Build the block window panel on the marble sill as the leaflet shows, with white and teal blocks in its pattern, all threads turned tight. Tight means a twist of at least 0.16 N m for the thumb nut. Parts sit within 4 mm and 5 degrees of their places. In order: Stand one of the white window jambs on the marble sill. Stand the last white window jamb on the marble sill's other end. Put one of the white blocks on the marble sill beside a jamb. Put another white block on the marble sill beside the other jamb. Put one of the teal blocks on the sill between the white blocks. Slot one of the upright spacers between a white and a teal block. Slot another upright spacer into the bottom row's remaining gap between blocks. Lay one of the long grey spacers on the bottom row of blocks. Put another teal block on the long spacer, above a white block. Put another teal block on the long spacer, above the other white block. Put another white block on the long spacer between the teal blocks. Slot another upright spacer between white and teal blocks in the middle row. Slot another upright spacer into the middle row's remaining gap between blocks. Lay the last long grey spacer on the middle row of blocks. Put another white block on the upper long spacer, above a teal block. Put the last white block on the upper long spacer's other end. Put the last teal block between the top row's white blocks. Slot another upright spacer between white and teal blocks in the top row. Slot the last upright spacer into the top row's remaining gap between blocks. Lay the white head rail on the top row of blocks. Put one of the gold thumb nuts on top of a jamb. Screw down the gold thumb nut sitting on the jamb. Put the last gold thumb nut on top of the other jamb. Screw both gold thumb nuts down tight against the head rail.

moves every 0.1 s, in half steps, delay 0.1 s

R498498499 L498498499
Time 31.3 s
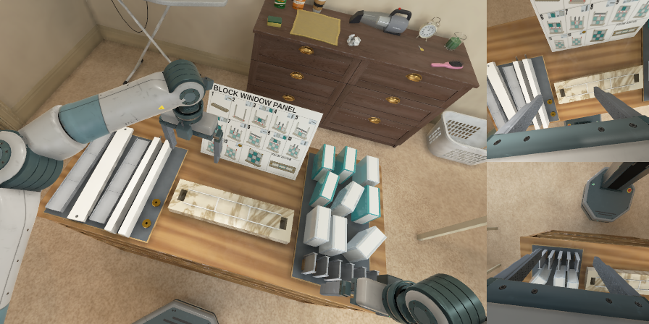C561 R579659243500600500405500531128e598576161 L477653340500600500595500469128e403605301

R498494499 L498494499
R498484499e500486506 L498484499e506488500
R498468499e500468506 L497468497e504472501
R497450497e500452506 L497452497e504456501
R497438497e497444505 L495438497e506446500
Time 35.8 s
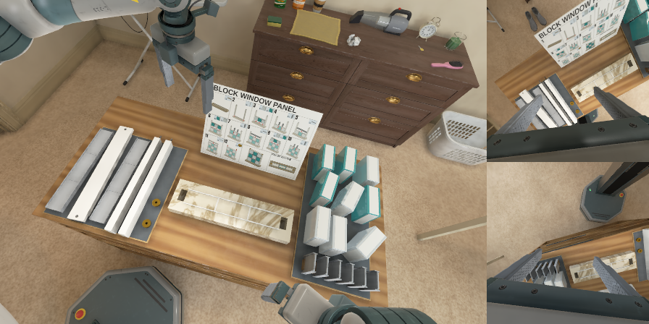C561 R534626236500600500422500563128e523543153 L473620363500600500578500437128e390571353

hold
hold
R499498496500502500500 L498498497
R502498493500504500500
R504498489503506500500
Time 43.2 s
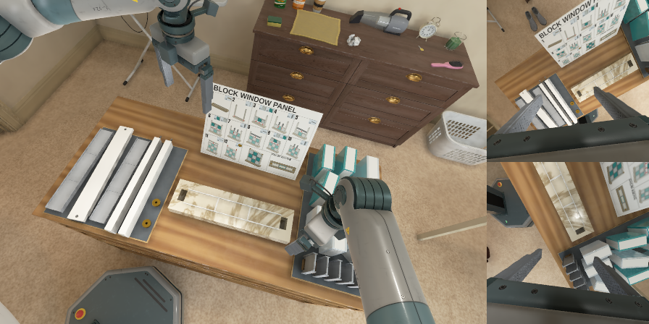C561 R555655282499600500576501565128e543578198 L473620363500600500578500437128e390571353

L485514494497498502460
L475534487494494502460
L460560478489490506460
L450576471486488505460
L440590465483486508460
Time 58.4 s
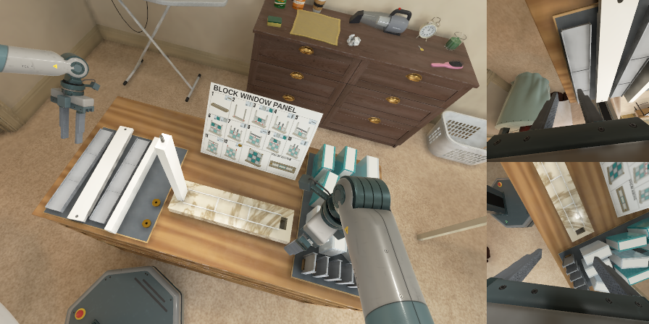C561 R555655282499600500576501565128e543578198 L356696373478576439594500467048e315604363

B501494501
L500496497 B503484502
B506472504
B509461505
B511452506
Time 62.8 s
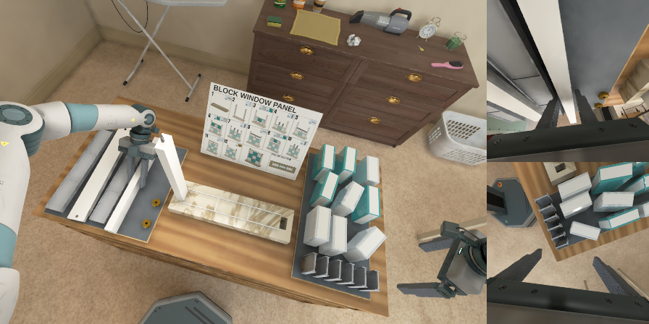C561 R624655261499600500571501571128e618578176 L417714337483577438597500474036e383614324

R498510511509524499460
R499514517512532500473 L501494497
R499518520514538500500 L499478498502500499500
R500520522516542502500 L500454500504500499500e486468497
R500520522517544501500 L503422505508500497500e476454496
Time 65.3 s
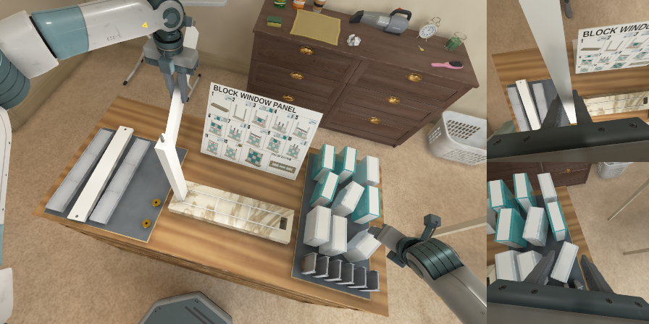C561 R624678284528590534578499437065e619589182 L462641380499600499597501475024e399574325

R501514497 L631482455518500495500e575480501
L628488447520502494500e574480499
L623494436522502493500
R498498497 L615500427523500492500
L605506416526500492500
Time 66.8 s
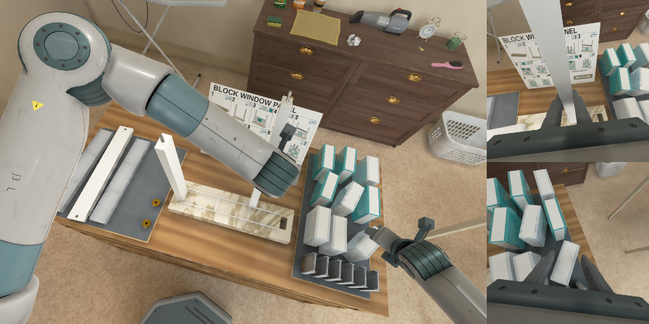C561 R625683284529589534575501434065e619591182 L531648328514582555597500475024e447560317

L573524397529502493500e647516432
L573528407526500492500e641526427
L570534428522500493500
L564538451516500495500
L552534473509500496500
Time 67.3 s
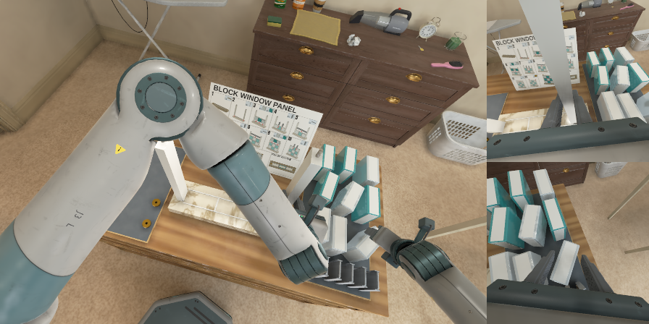C561 R625683284529589534575501434065e619591182 L548654306518568571597501475024e477564303

L539528486506500498500
L522516493
hold
hold
hold
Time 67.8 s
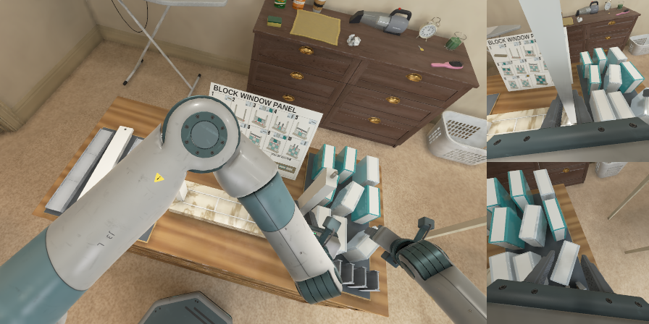C561 R625683284529589534576501434065e619591182 L556660303519565574597501475024e487570297

L497496499502500499500
L497496499
hold
hold
hold
L494496499
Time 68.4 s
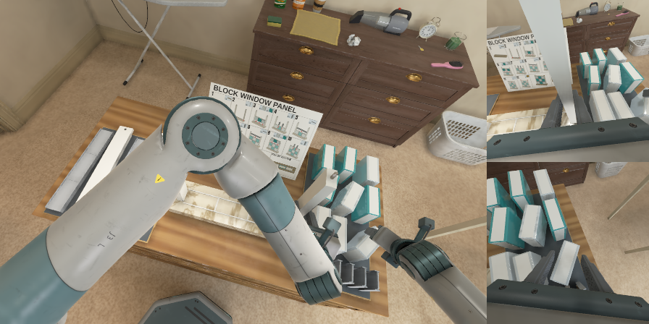C561 R625683284529589534575501434065e619591182 L556660303519564574597501475024e488570297

R496496501 L493496500
hold
hold
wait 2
R497498499500504500500 L496502501
R497500499499508498500 L496508501
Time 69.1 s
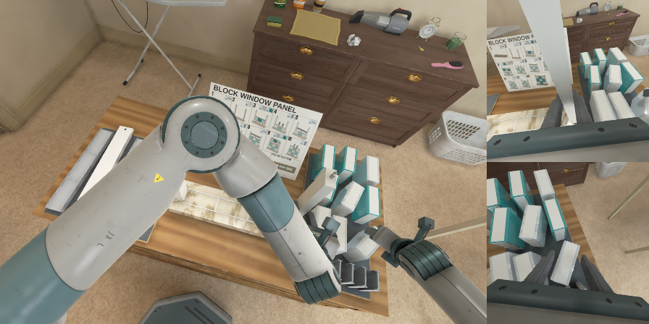C561 R625683284529589534575501434065e619591183 L556660303519564574597501475024e487570297

R496500498499512498500 L497512502
R494502499499512498500 L497514502
R496502498500512500500 L496514501
R496502498500512500500 L496514498
R496502498500514500500 L496518498
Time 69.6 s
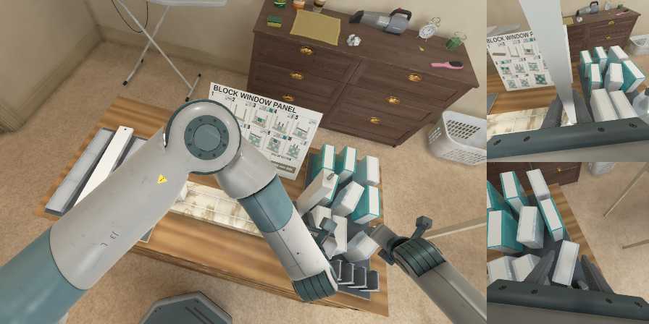C561 R624684284532589532570500429065e618592185 L556663303519564574597501475024e488572297

R495504496500514500500 L497522499
R496510498502514499500 L497524499
R496520498501512497500 L497524499
R496536498499508498500e494516523 L496524498
R496548498 L496522498
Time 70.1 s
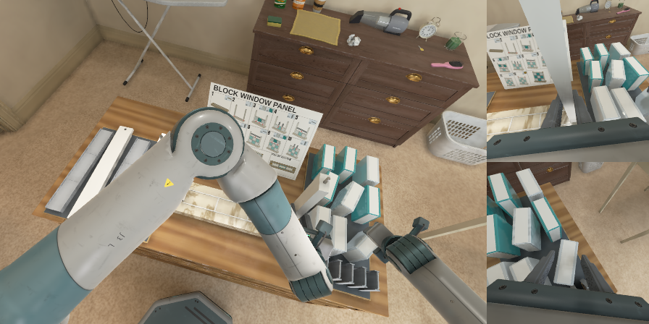C561 R624686284536589528562500422065e617593187 L556669303519564574597501475024e489576298

R496550498500502500500 L496514498
R496546498
R497528499
hold
L496502501499500498500
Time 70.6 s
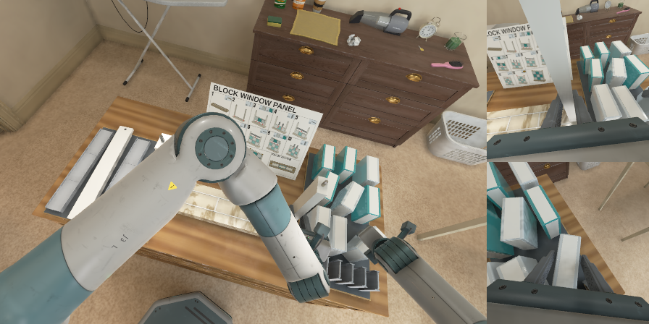C561 R624696284536589528561500421065e617598190 L556671303519564575597501475024e490578297

hold
hold
R497496499500500500460 L497504499500500500540
R499498498500500500460 L497504499500500500540
R499498498500500500460 L497500499500500500525
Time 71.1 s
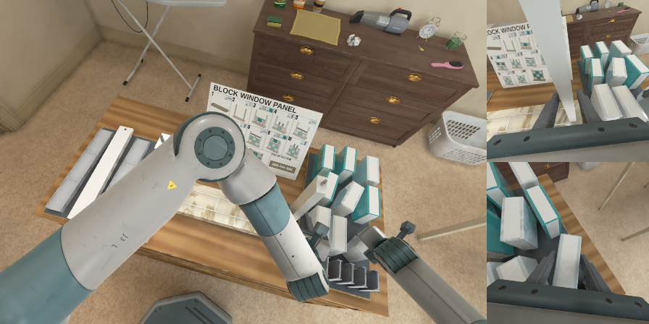C561 R624696284536589528561500421049e617599190 L556672303519564574597500475059e490578298

R499498498500500500490
R497498499500500500490
R497498499500500500490 L497498499
L498498497
L495494484493500500500
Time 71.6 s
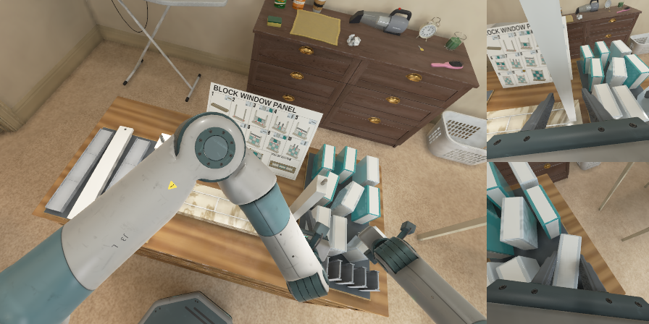C561 R624696284536589528561500421049e617599190 L556672303519564574597500475069e490578298

R497494499 L488490467485500503500
R497476499 L482482447476500506500
R497452499 L476474434468500509500
R497420499 L459448445469500508500
R494396499e500446488 L440422467473500506500
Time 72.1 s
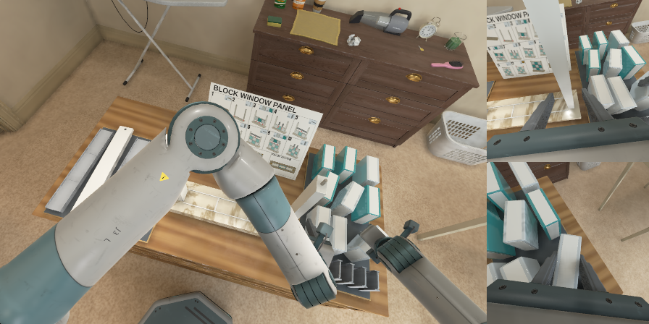C561 R624692284536589528561500421049e617597189 L553669294517575564597500475069e487576299

R494374499e497432488 L426400493479500504500
R490366499 L421390511485500503500
R478372495499492498500 L419384519488500503500
R459388489500482500500 L421384521491500504500
R435424481500470500500 L421384521491500504500e392430521
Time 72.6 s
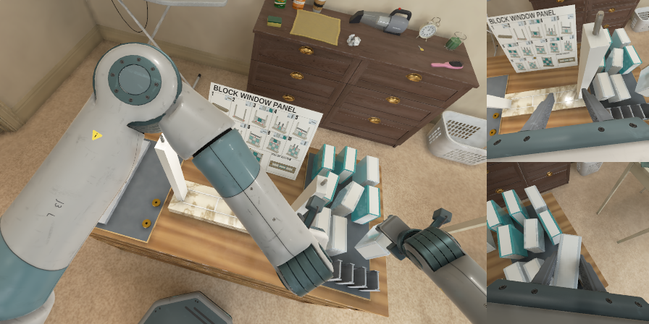C561 R622667283535589528563500423049e617584185 L538647294515583553597499474069e469561307

R416458474500460500500 L419388522491500504500e388436516
R401484469500454500500e505490468 L414392525491498504500
R397492470500454500500e506496470 L406398528491498504500
R395494471500454500500e504494476 L398408534491498504500
R395494471500452500500e503496479 L391418538489500502500
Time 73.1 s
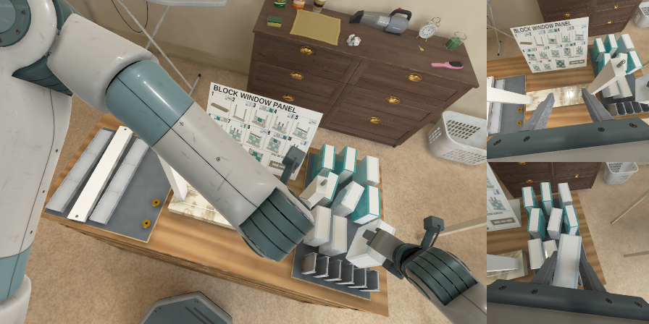C561 R606659278527589537581500442049e618578176 L522626299513587548597500474069e444547311

R395494471500452500500 L384432542489500502500
R393494472498452501500 L379442546491500504500
R394496476498454501500 L373456547489498505500
R394498484500452500500e498498511 L371466548491498504500e358528507
R395502490500452500500e495496522 L371474551491498504500e360536501
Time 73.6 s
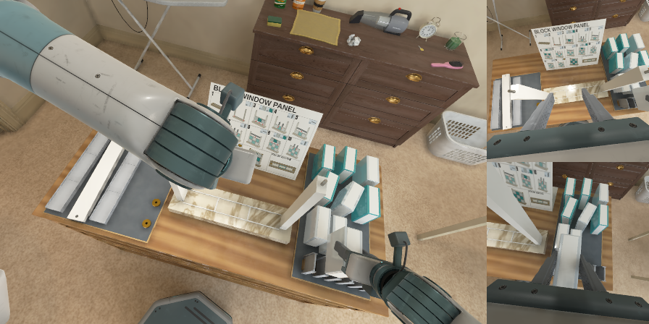C561 R582658272511589544597500477049e618578172 L495611309511591540597499474069e412546314

R394504495500452500500e494496530 L371478551491500504500e362542495
R396508501498454501500e490500543 L370480549491500504500e369550490
R393510508498454501500e487502554 L370480549491500504500e373554485
R396510516500454500500e484502563 L370482549491500504500e381558480
R395512519501452502500e480502568 L371490551491500504500e388562475
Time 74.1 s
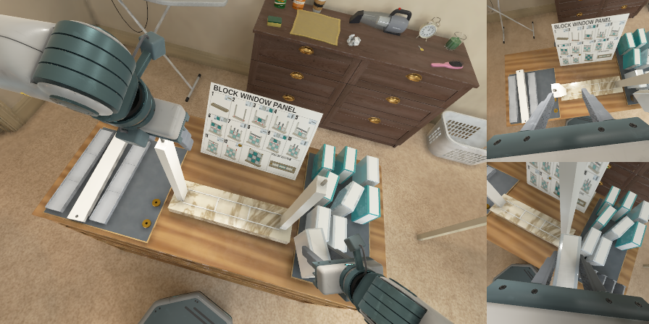C561 R559660273495589545599500513049e617577179 L467606320510594533597499474069e381555313

R396512520501452502500e478504572 L373506550491498504500e397568474
R397512522501452502500e474504574 L376524548489498505500e406574473
R396512520500454500500e471506579 L384550542489498505500e416580474
R399514521500454500500e466508580 L395574537489500505500e423582474
R398514519500454500500e464508581 L413594531489500505500e434580476
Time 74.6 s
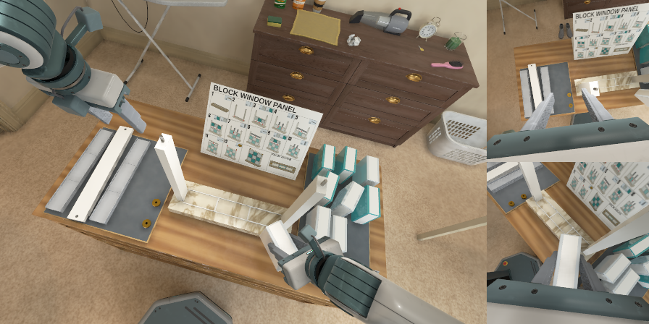C561 R537664278479589540589500547049e612578195 L441611331507597525597499474069e357571307

R399514518501452502500e462510580 L427608527491500504500e445574474
R398514516501452502500e456514582 L441620520491500504500
R399512518501454502500e453518581 L448626515491500504500
R399512518501454502500e449516579 L453626512491500504500
R399512518501454502500e444522579 L453626512492500503500
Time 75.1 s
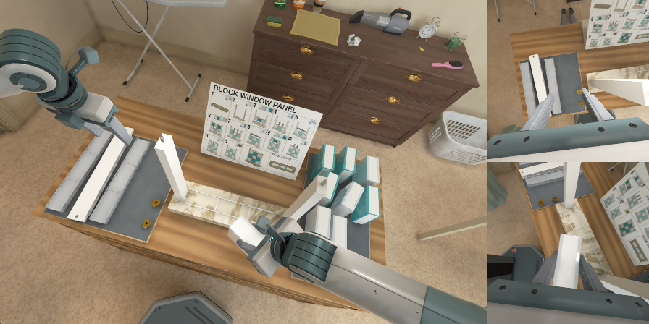C561 R514667283466589530567500574049e603579213 L426636337505599516597500474069e344587301

R399514518500452500500 L454626514492500503500
R400512523502454499500 L454626514492500503500
R403516538500456500500 L454628514492500503500
R410520556501460502500 L454628514492498503500
R429522582501468502500 L454626514491500501500
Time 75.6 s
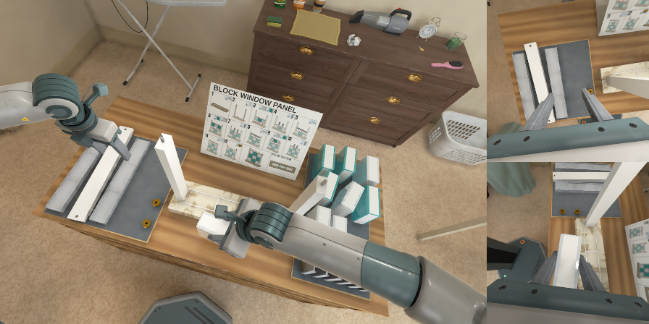C561 R493671289459590516537501593049e590585230 L416664341503600510597500474069e338598296

R452524601503480501500 L454626514491500501500
R474522613 L454626514492500503500
R481524613503498501500 L457624514492500503500
R480526601 L462616511492500503500
R474532581e430538543 L468604509494500502500
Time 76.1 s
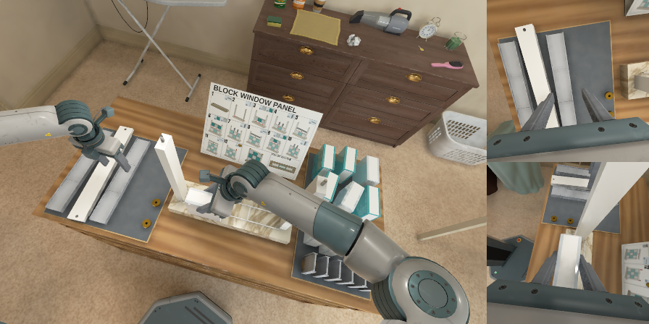C561 R483677312456589511525501597049e574597245 L406693344501600502597500474069e337602295

R471530557 L479584504
R474524536 L490560499
R483512518 L498532497
L501512497
R501498497500500500500
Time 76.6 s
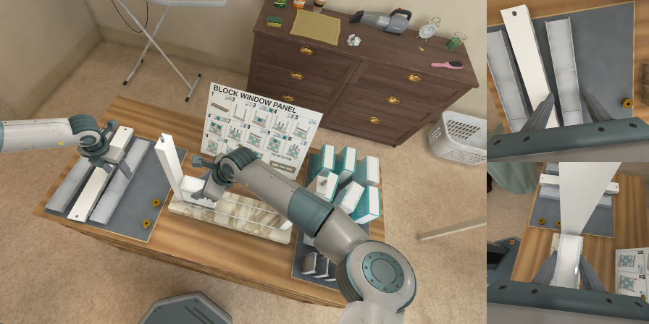C561 R478683322456589512526500597049e562604251 L402708346500600500597500474069e340604298

hold
hold
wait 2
R502498496 L501496494
R506498494 L506496494
hold
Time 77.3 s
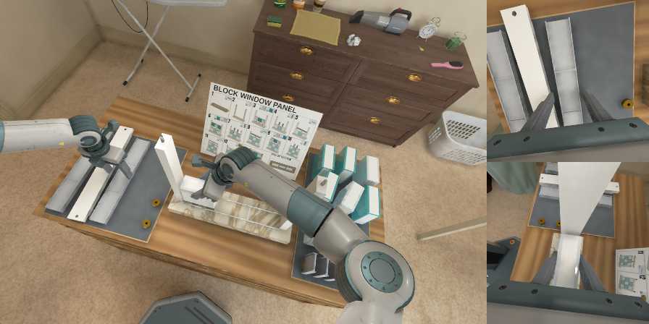C561 R478683322456589511526500597049e562604251 L402708346500600500597500474069e341604298

hold
hold
hold
R495500496
R491506497
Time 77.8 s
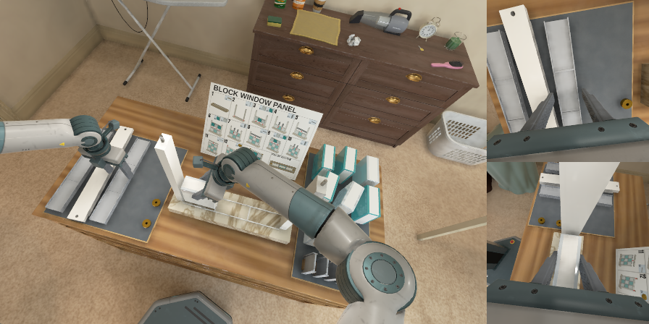C561 R478683322456589511526500597049e563604251 L403708345500600500597500474069e341604299

R491512497
R495514496
R499514496503500501500
R501512497
R501508497
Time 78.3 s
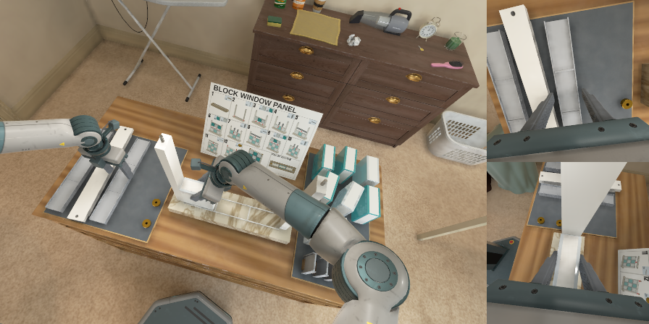C561 R477687322456589512526500597049e562606252 L403708345500600500597500474069e341604299

R501502497
R501500497500500500500
hold
hold
hold
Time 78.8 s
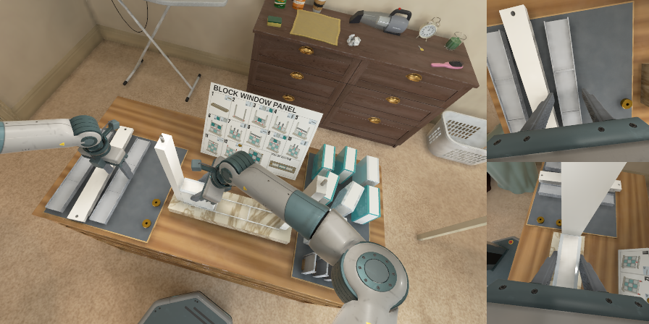C561 R477687322456589512526500597049e562607252 L403708345500600500597500474069e341604299

R501502497500500500514
hold
hold
hold
R499494496
R499476496
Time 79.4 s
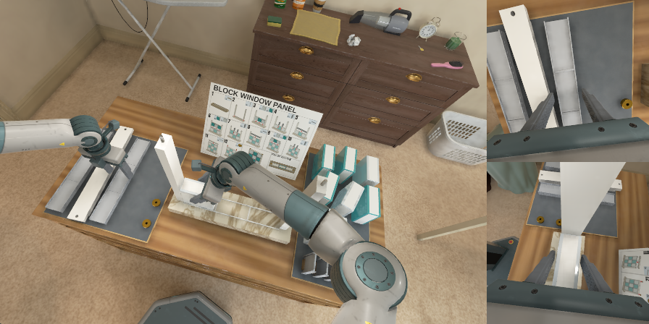C561 R477688322456589512526500597063e561607252 L403708345500600500597500474069e341604299

R499452496
R501420494
R503404483502498499500
R512418445503490493500
R520446403505482489500
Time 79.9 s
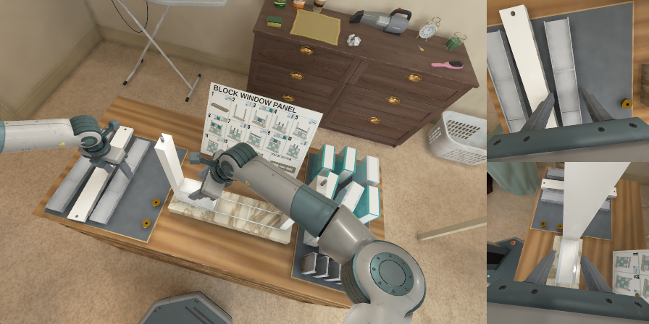C561 R477675321456589512525499597063e563600251 L403708345500600500597500474069e341604299

R534474373505476485500
R548486366505474485500e561448458
R569492376503472483500
R593496394505472482500
R614502418505472482500
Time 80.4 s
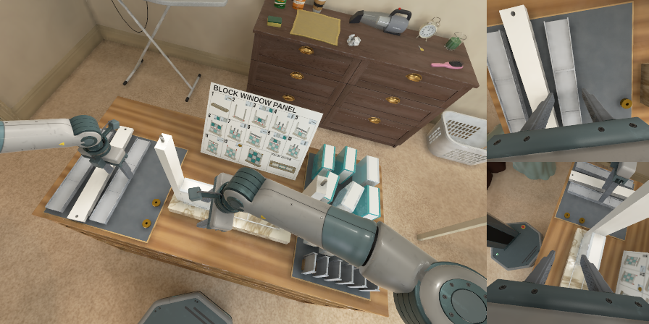C561 R487669296465593509508493599063e576587242 L403708345500600500597500474069e341604299

R630504439505474482500
R638506452503474483500e569492433
R642506457503474483500e565492431
R641506460503474483500e563492428
R641506460505476482500
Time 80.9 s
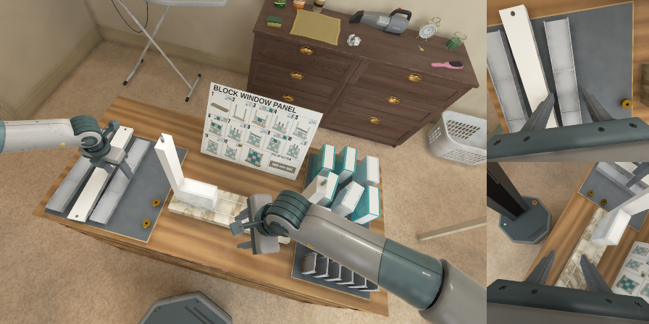C561 R515670284475596507487489599063e593583227 L403708345500600500597500474069e341604299

R641506460505476482500
R641504460505476482500
R641504463505476482500e549498422
R640506466505476482500e545498423
R641506474505474482500e538500430
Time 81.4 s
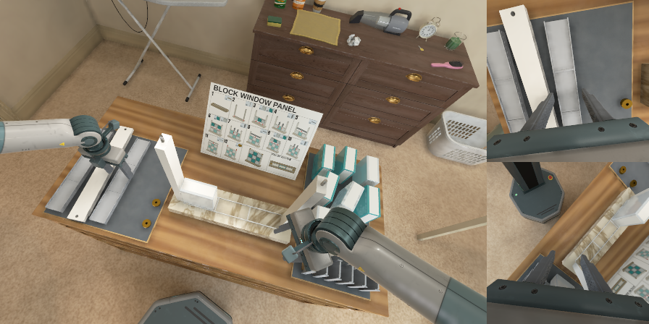C561 R545672277486599508468488594063e606582209 L403708345500600500597500474069e341604299

R643506488505474482500e532506439
R639506514505472482500e517504465
R633506539506472480500e507508488
R622506569506474480500e493512522
R610506588507474481500e484518541
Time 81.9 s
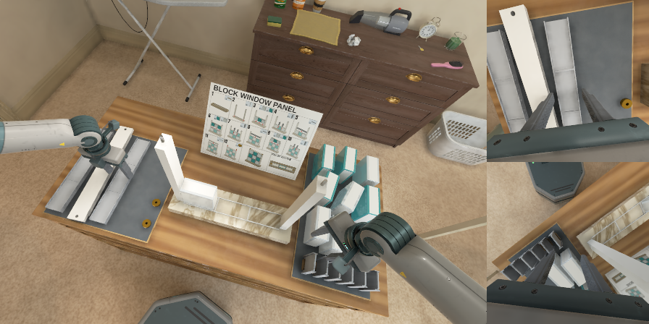C561 R572673277495599510450489586063e612583197 L403708345500600500597500474069e341604299

R600506602507476481500e475520560
R595506605508476483500e471522565
R593506606508476483500
R595504608508476483500
R595506608508476483500
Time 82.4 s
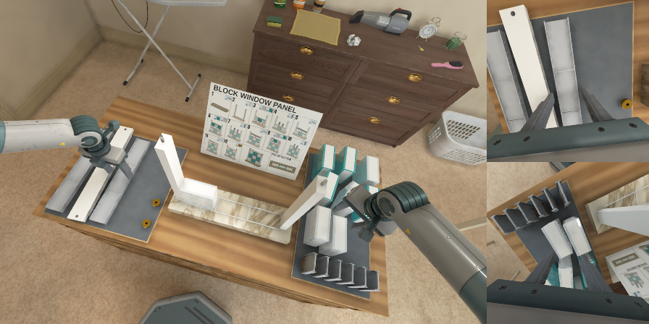C561 R595675298505599514433493574063e608587207 L403708346500600500597500474069e341604299

R592506607508476483500
R584514598506478484500
R569522584507480486500
R544532557505488489500
R521538529
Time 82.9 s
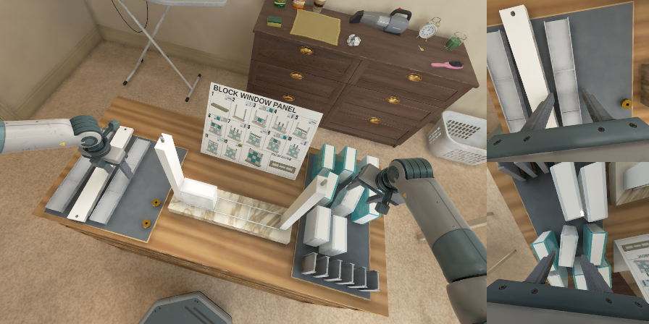C561 R616678321513597519420499560063e598596223 L403708346500600500597500474069e341604299

R505530508
hold
hold
R498500497502500499500
hold
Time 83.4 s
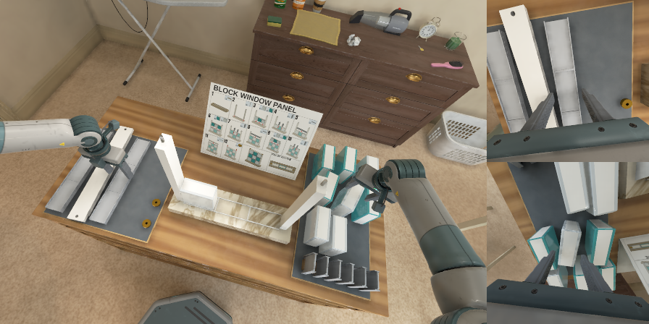C561 R617683324515597521420500559063e595600227 L403708345500600500597500474069e341604299

hold
R501514497
R499532498
R498552497
R499558498 L501498497
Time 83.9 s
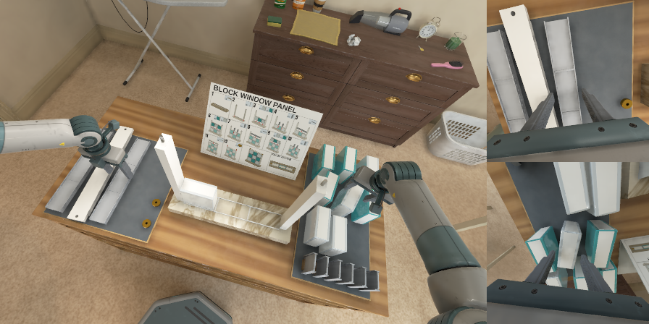C561 R617687324515597521420500559063e595602227 L403708345500600500597500474069e341604299

R501554497
R499544496
R499526496
hold
hold
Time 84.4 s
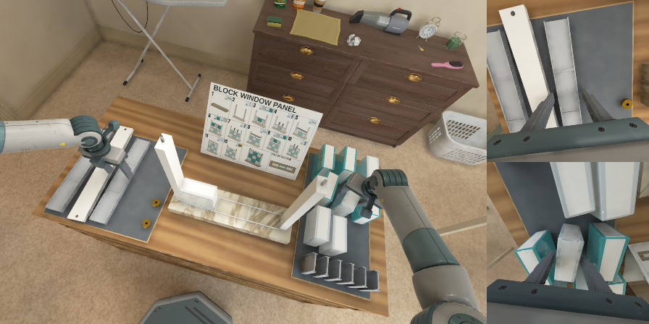C561 R617697324515597521420500559063e594608228 L403708345500600500597500474069e341604299

hold
R501496497500500500460
R501498497500500500460
R501498497500500500460
R498498497500500500490
R498498497500500500490
R498498497500500500490
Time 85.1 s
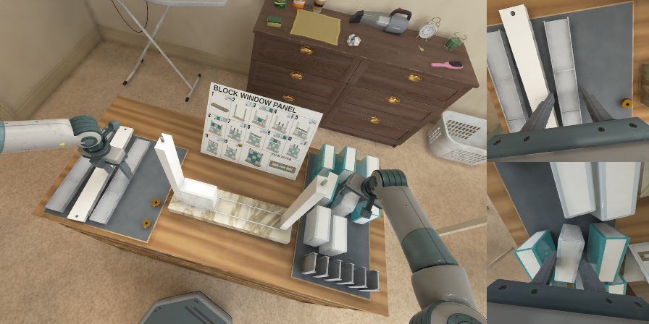C561 R617697324515597521420500559049e593609228 L403708345500600500597500474069e341604299

R499494496
R499478496
R501454497
R501422497
R499398496
R501380494e503430493
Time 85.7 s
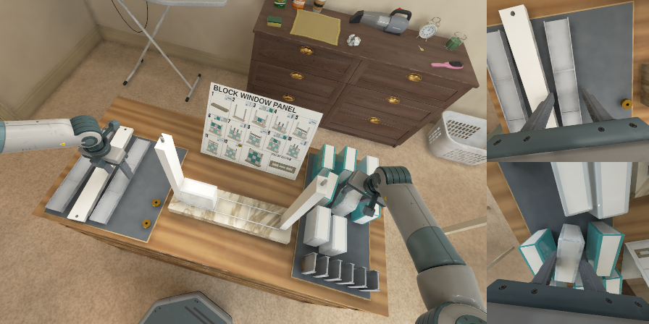C561 R617691324515597521420500559049e594605228 L403708345500600500597500474069e341604299

R498370494
R489372483500504500500
R475384466500510500500
R456420436500522500500
R438456409501530502500
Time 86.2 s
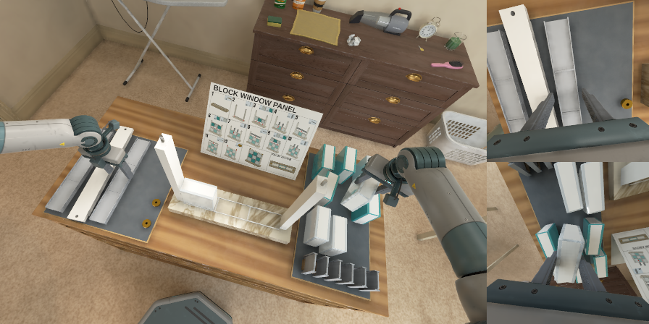C561 R615665322516597520421500561049e597589223 L403708345500600500597500474069e341604298

R424484392501536502500
R421494387499538503500
R418496386498540501500e520458451
R418496386498540501500e515460457
R417496387498540501500e509462463
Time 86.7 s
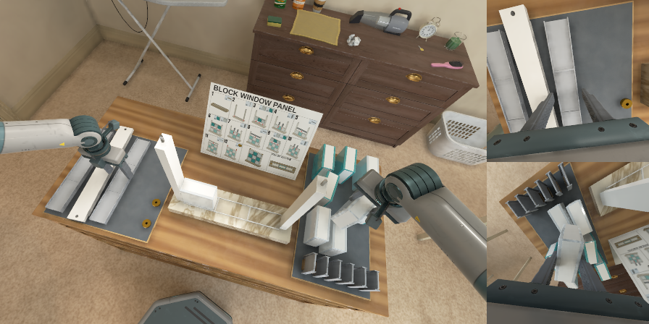C561 R600660302521596517439500579049e605577208 L403708345500600500597500474069e341604299

R417496387499540503500e506470470
R412498395499540503500e499474484
R403502406498542501500e491478504
R389512429498544501500e475484535
R378520453498546501500e459490565
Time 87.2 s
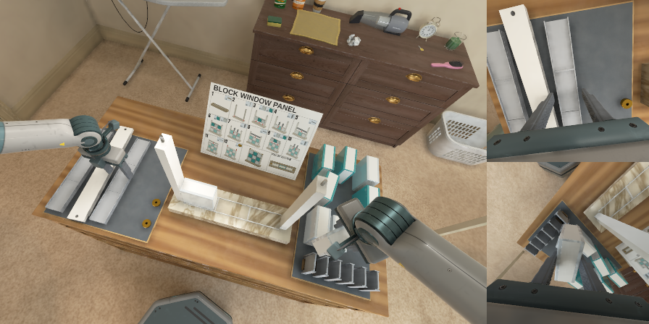C561 R582659279525596510465499594049e606569202 L403708345500600500597500474069e341604299

R374526482498544501500e444498589
R371530503498542501500e432508604
R371534518499540503500e423516608
R373534526501540502500
R377534531501538502500
